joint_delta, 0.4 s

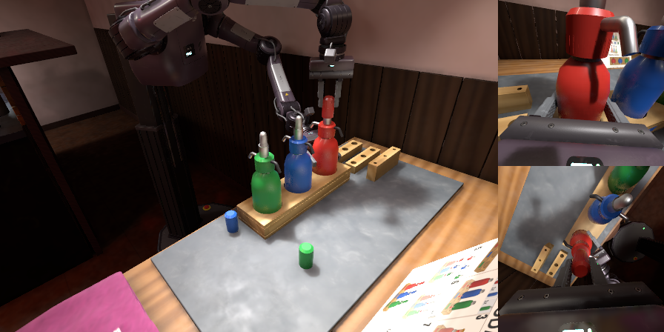R joints 113 7 -129 50 -78 40 32, 636 -152 287, 0 -1 -100, -99 -14 1, 32. L joints 66 6 -121 58 27 -7 -93, 639 -156 102, 62 -75 -23, -77 -64 0, 78. Torso joints 785. Base. Camera 714 -959 585, -33 78 -53, 94 34 -8

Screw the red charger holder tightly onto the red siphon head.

R498504506504504493999491 L501501500502499499500484 B500500500
